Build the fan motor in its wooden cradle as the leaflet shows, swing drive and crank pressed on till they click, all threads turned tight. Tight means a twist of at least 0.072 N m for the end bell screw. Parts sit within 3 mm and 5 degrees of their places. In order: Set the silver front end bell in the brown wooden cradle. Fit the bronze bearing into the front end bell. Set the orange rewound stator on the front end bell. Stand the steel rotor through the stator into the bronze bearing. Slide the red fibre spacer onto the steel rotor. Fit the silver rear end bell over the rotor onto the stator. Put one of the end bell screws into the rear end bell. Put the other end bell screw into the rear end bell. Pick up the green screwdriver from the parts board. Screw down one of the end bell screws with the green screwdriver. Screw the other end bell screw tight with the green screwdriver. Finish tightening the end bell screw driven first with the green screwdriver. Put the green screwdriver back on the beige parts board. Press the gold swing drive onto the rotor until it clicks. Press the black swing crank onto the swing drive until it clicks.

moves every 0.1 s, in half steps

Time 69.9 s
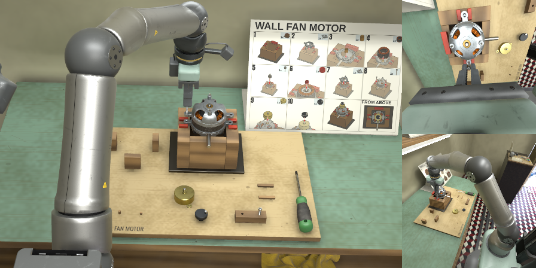C541 R503753569500600499500499400008e460669494

hold
hold
hold
R500512500
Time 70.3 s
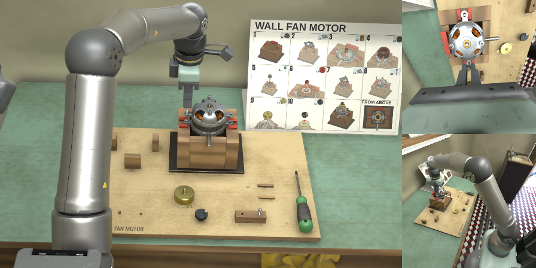C541 R503754569500600499500499400008e460669494

R500524500
R500526500
R500522500
R500514500
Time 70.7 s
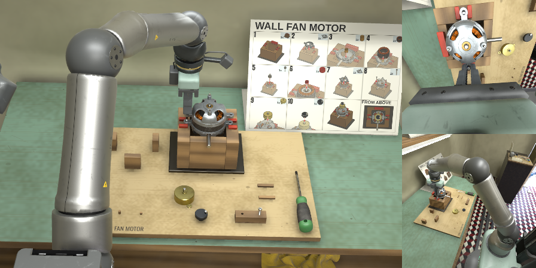C541 R503759569500600499500499400008e460670496

R500510500
hold
hold
R500502500500500500510
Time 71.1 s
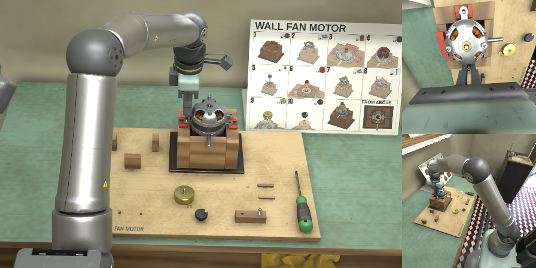C541 R503760569500600500500500400008e460670496

hold
hold
hold
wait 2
R502476499
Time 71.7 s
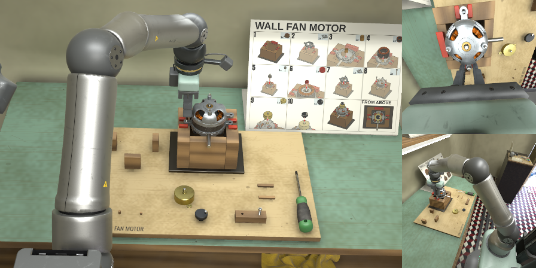C541 R503760569500600499500499400018e460671496

R505454493500500500510
R519448473
R538454452
R552466435
